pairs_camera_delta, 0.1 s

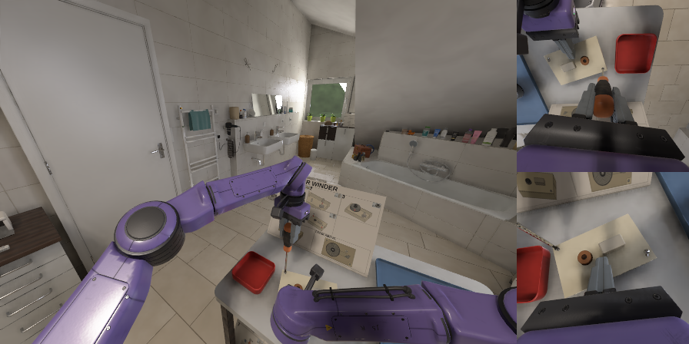R 141 373 504, 35 46 81, 85 20 -48, 0. L 95 196 536, -1 93 38, -70 -27 66, 29. Base. Camera 590, 0 -93 -38

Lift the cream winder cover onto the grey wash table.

R: position x=+1 y=+9 z=+4 rotation rx=-1.2 ry=-0.2 rz=+0.2 | L: position x=-1 y=+3 z=+3 rotation rx=+0.0 ry=-5.8 rz=-2.9 grip=-29 | base forward=+0 left=+0 turn_left=+0.0
